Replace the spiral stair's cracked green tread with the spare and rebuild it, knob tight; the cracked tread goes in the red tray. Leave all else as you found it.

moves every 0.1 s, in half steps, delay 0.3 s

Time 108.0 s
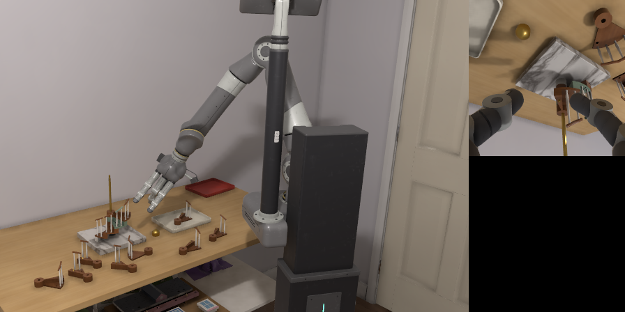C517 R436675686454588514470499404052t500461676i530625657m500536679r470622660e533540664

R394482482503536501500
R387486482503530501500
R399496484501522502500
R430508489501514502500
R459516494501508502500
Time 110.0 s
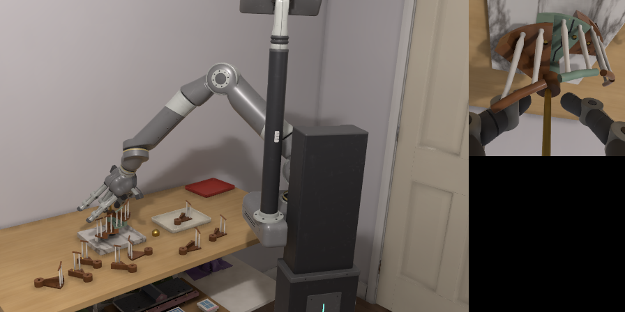C517 R395689686461587530440500420031t500471676i530625657m500525678r470621661e496562659

Rt500503499i500499501m500493498
R500500500t500511496i500495504m500478492r500501499
Rt500519492i500493506m500466485r500497503
Rt500522491i500493506m500464483r500493505
Ri500492506r500492506
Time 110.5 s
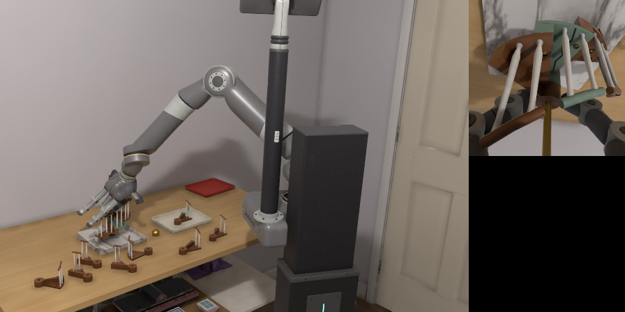C517 R395692686460587530440500420026t500475676i530625657m500524678r470621661e494564659

Ri500492506r500492506
R503498501496496498500i500492506r500492505
R503494501492494496500i500492505
R504484502493496497500i500492505r500497502
R503470501i500493504r500495503
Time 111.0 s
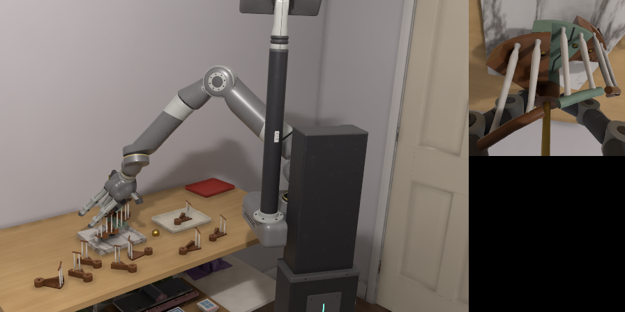C517 R394692686460587530441500420023t500475675i530613666m500522678r470611668e494564659

R503452501i500493504r500494503
R503438501r500497502
R503420501i500495502r500497501
R503402501
R503392501i500497501r500499500
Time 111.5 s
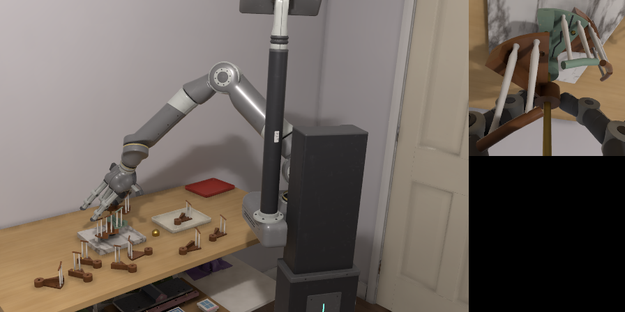C517 R394684687461588526443498418023t500476675i530602673m500522678r470601674e498562664

R503392501i500496501r500497501
R502404499r500496502
R502420499
R500442500
R500460500
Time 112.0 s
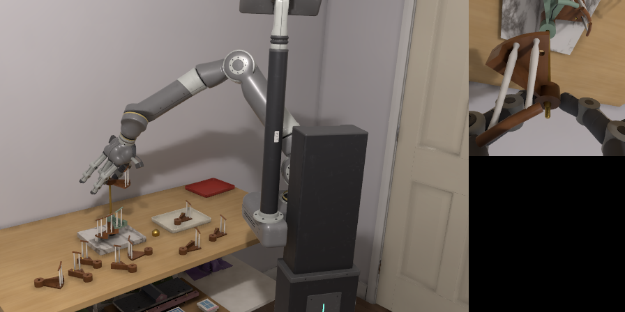C517 R395657687460588526443498418023t500476675i530595676m500522678r470599675e509552664

R498480501
hold
R500500500
hold
Ri500506498m500467484r500499500
